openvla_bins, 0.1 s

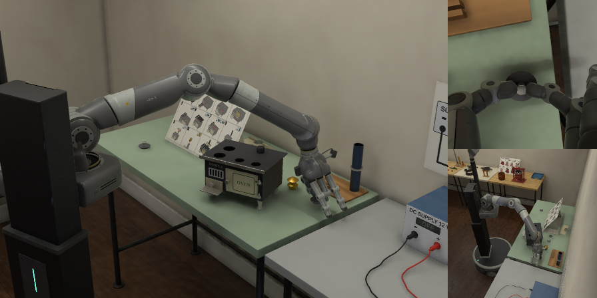R 328 170 2108, 23 87 44, 41 32 -85, 11, tips 0 -19 157, 30 108 170, 0 14 159, -30 108 170. Base. Camera 1057, 0 -91 -41

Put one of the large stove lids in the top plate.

128 127 128 128 128 128 0 128 128 128 128 128 128 128 128 128 128 124 130 128 128 128
